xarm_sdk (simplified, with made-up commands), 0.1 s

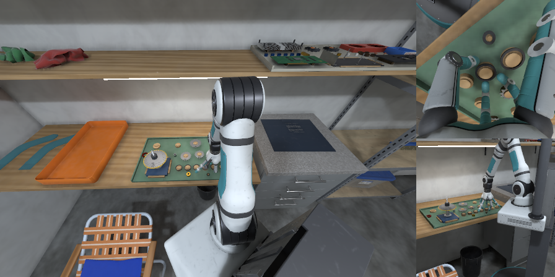R 385 -188 32, 0 0 -100, 86 -51 0, 50, tips 0 -33 147, 113 -37 129, 19 27 147, -19 27 147, -110 -35 132. Base. Camera 7 137 781, 57 -42 -71, -59 -81 0
arm.set_servo_cartesian([384.8, -187.8, 31.5, -179.7, -0.1, 59.6])
arm.set_gripper_position(267)
arm.move_thumb(0.0, -32.6, 146.8)
arm.move_index(112.9, -36.8, 129.1)
arm.move_middle(19.2, 26.9, 146.6)
arm.move_ring(-19.4, 26.5, 146.7)
arm.move_little(-110.1, -35.4, 131.8)
base.move(0.0, 0.0, 0.0)

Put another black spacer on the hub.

arm.set_servo_cartesian([384.7, -187.8, 31.6, -179.8, -0.1, 59.6])
arm.set_gripper_position(262)
arm.move_thumb(0.0, -30.7, 146.8)
arm.move_index(112.9, -36.8, 129.2)
arm.move_middle(18.3, 25.4, 146.6)
arm.move_ring(-18.5, 25.2, 146.7)
arm.move_little(-113.5, -36.5, 128.3)
base.move(0.1, 0.0, 0.0)
